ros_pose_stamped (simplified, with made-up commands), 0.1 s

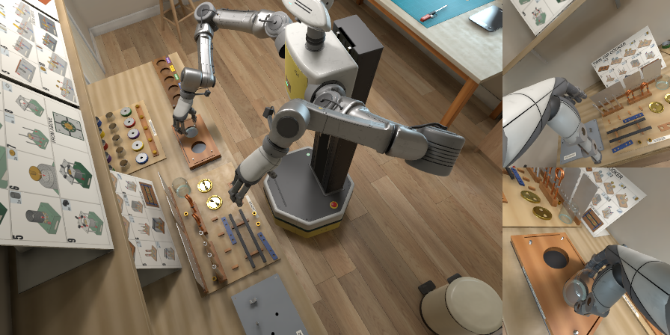R 576 -147 917, -1 -1 -100, 80 60 -1, 57, tips 12 12 134, 25 85 136, 7 87 136, -11 79 132. L 424 441 1286, 0 0 -100, -96 -26 0, 104, tips 9 10 133, 25 -112 135, 6 -113 135, -11 -113 131. Base. Camera 495 854 2061, -9 -51 -85, -95 30 -8
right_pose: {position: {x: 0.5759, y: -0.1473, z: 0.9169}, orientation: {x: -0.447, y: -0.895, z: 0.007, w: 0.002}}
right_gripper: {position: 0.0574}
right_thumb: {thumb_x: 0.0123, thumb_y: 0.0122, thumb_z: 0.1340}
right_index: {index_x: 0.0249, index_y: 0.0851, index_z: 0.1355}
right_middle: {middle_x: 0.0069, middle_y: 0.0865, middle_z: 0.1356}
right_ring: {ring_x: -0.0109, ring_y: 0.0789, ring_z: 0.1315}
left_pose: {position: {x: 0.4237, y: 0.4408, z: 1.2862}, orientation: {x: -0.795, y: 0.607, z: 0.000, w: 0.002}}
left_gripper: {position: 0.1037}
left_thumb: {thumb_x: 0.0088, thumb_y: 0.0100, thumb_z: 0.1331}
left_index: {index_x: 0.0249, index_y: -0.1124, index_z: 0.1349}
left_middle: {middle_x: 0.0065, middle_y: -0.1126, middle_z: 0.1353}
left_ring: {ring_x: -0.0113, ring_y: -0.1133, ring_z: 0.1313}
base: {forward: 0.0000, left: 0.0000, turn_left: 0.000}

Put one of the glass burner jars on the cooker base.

right_pose: {position: {x: 0.5760, y: -0.1471, z: 0.9108}, orientation: {x: -0.447, y: -0.894, z: 0.005, w: 0.002}}
right_gripper: {position: 0.0425}
right_thumb: {thumb_x: 0.0163, thumb_y: 0.0512, thumb_z: 0.1251}
right_index: {index_x: 0.0226, index_y: 0.0620, index_z: 0.1304}
right_middle: {middle_x: 0.0066, middle_y: 0.0721, middle_z: 0.1325}
right_ring: {ring_x: -0.0110, ring_y: 0.0750, ring_z: 0.1304}
left_pose: {position: {x: 0.4234, y: 0.4403, z: 1.2865}, orientation: {x: -0.795, y: 0.607, z: -0.001, w: 0.002}}
